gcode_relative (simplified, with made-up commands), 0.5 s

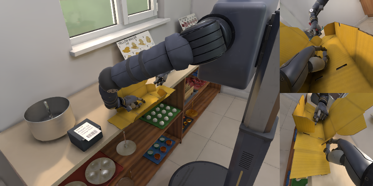R 498 -208 801, 8 15 -99, 49 85 17, 0, tips 33 79 95, 28 109 122, 6 40 64, -10 38 59, -22 37 55. L 500 50 765, -2 -38 -92, 2 92 -38, 0, tips 33 -78 95, 29 -110 122, 5 -40 64, -10 -37 59, -22 -37 54. Base. Camera -120 715 1433, 56 -64 -52, -78 -62 -8

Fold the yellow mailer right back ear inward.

T1 G91 G1 X-4.3 Y64.5 Z-1.3 A-0.3 B-0.3 C-2.1 S0.0
T2 M100 (index) -0.1 0.5 -0.9
